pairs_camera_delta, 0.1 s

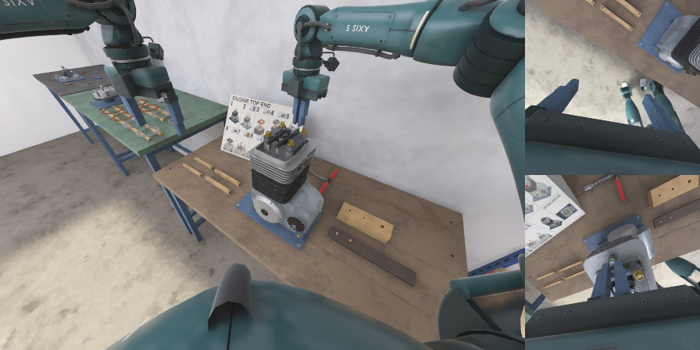R 105 -157 505, 0 74 67, 67 50 -55, 9. L -244 -119 415, 0 73 68, 94 23 -25, 110. Base. Head -7 43. Camera 581, 0 -73 -68

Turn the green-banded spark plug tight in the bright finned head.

R: position x=+0 y=+0 z=+0 rotation rx=+0.0 ry=+21.6 rz=+20.1 grip=-3 | L: position x=+0 y=+0 z=+0 rotation rx=+0.0 ry=+0.1 rz=+0.0 | base forward=+0 left=+0 turn_left=+0.0 | head pan=+0.2 tilt=+0.0
